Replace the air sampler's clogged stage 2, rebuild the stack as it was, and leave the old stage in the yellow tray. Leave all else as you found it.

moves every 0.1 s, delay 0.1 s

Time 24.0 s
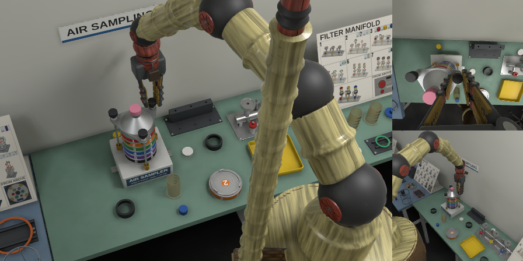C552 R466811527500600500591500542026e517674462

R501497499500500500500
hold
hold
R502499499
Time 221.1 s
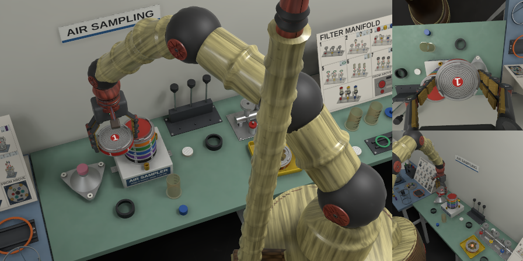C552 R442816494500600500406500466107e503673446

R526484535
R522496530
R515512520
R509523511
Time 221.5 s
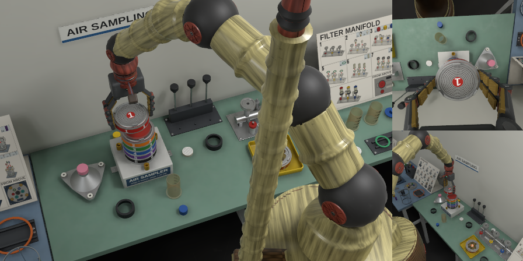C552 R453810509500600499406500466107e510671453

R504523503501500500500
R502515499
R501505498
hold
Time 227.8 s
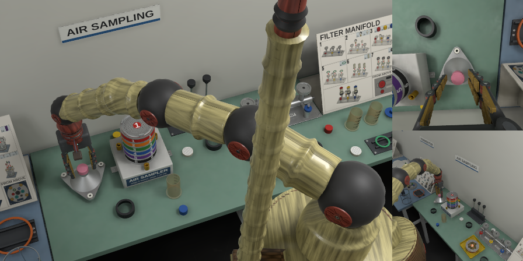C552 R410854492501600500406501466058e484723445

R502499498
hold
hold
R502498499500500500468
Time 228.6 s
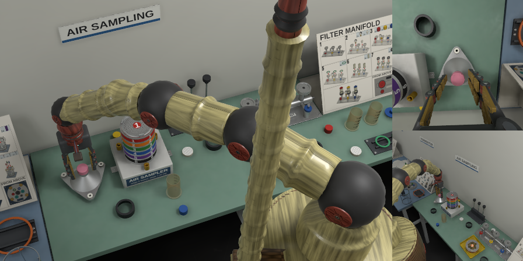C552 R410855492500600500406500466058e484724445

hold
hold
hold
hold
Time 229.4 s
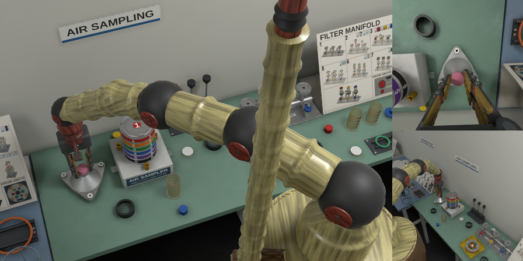C552 R410855492500600500406500466034e484724445

hold
R501498499
hold
hold
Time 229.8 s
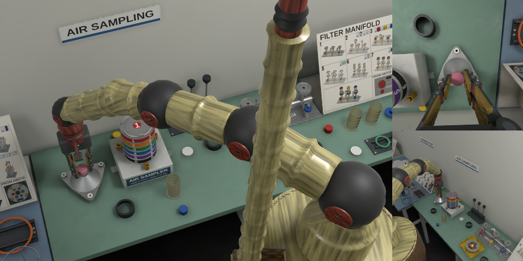C552 R410855492500600500406500466034e484724445

hold
R502491498
R502484498
R502482499
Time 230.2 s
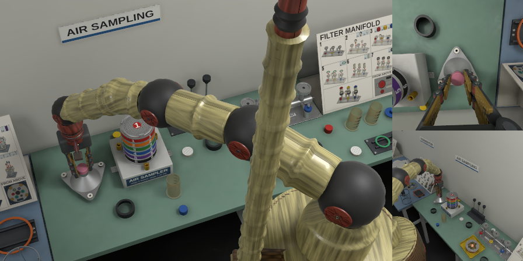C552 R410853492500600500406500466034e484723445

R502485499
R501490499
hold
R502498498
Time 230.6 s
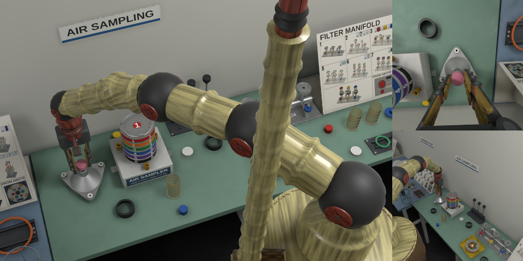C552 R410849492500600500406500466034e484718445

hold
R502498499
R502503499
R502508499
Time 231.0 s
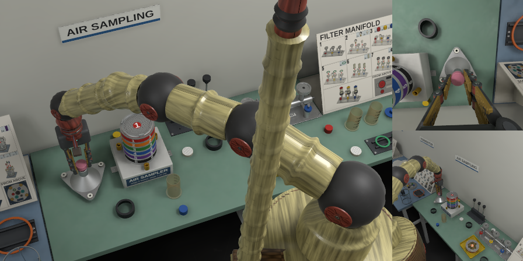C552 R411849492500600500406500466034e484718445

R501511498
R501509499
R502508498
R502505499
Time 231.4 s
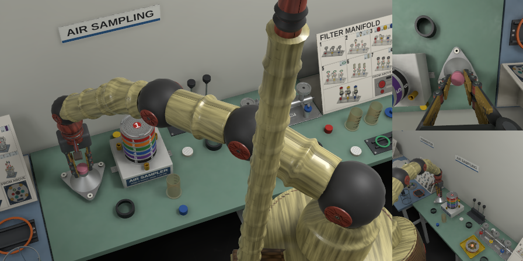C552 R410854492500600500406500466034e484723445

R502505498
R502508498
R502510498
R502513498
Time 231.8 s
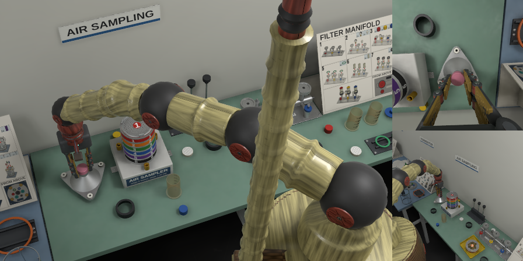C552 R410855492500600500406500466034e484725445

hold
hold
R502506498
R502499498
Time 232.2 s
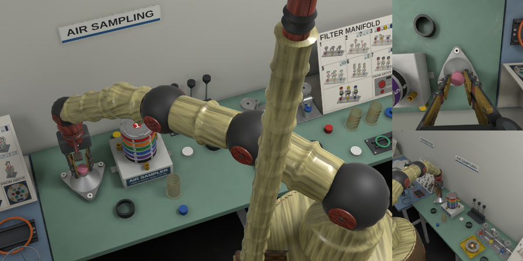C552 R410855492500600500406500466034e484728445

R502491498
R502484498
R502479498
R503480498
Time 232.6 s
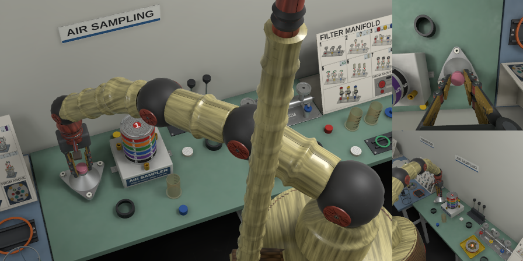C552 R410852493500600500406500466034e484722445

R504487498
R502493499
hold
hold
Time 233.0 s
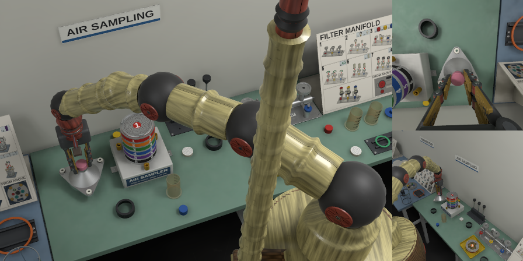C552 R411848492500600500406500466034e484718445

hold
hold
hold
R502488498
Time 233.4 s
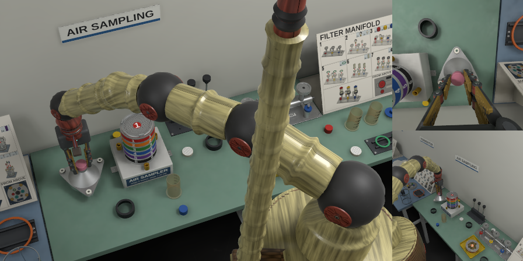C552 R410849492500600500406500466034e484718445

R502477498
R501462499
R502453499
R502447499
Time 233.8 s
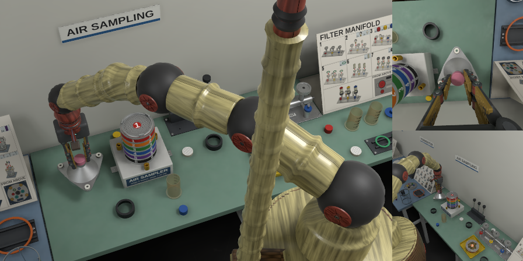C552 R411836492499600500406499466034e485706444

R504445500
R508446502
R513447505
R520450507
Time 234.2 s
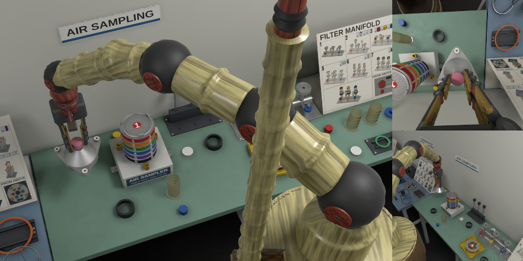C552 R413815494499600500406499466034e490689443

R526453510
R533459513
R538464516
R542471518
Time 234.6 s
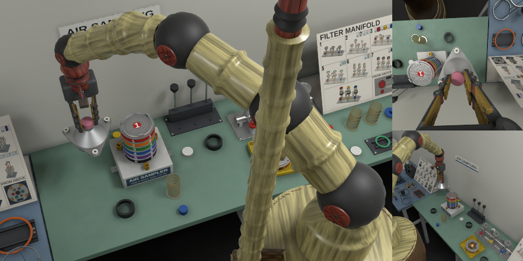C552 R423800498499600500406499466034e496676444

R544476519
R546481519
R545483519
R542489517
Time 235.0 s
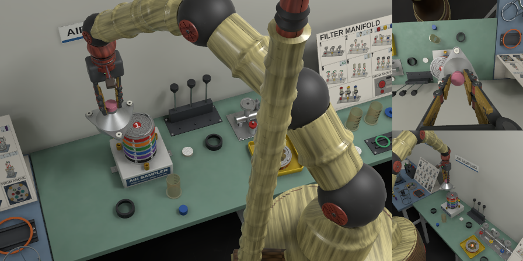C552 R444791508499600500406499466034e510662447

R536495514
R525507510
R514516505
R507519501
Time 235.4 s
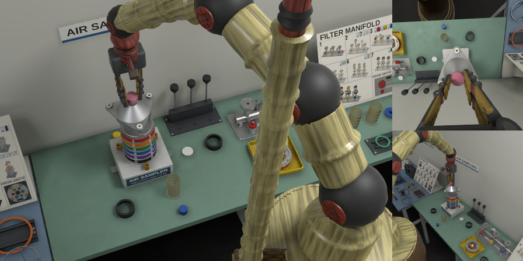C552 R454792512499600500406499466034e515660450

R502513499
R501505499
hold
hold
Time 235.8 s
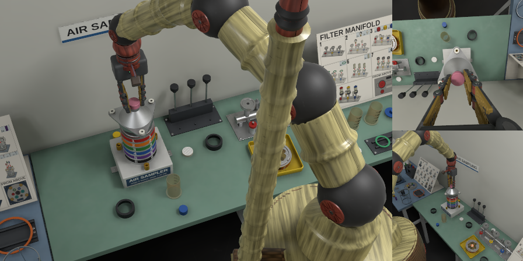C552 R455798513500600500406500466034e514663451

hold
hold
R501503499500499500500
R501508499
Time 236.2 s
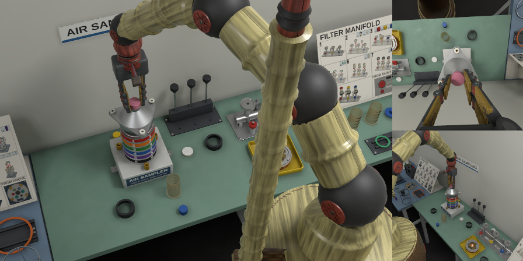C552 R455798513500600500406500466034e514663452

R501510499
R501507499
R501505499
R501504499
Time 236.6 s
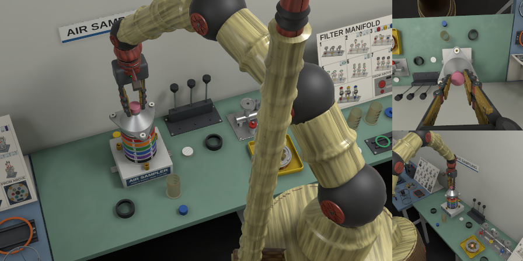C552 R455803513500600500406500465034e513666453

R501504499
R502504499
hold
hold
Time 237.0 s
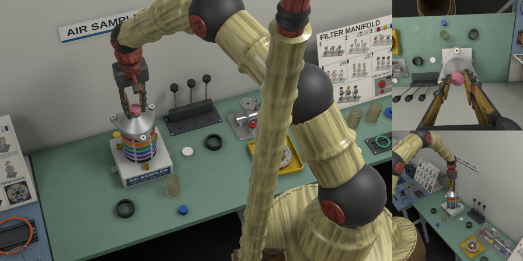C552 R455805513500600500406500465034e512668453

R501498498
hold
R501499498500500500517
hold
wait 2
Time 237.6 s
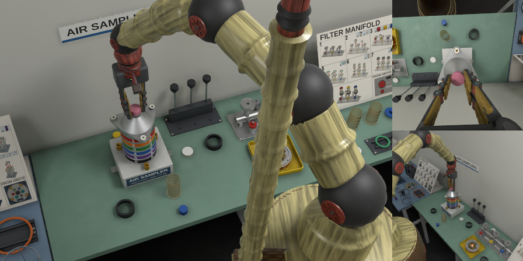C552 R455805513500600500406500465035e512668453

hold
hold
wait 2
R501497499500500500475
hold
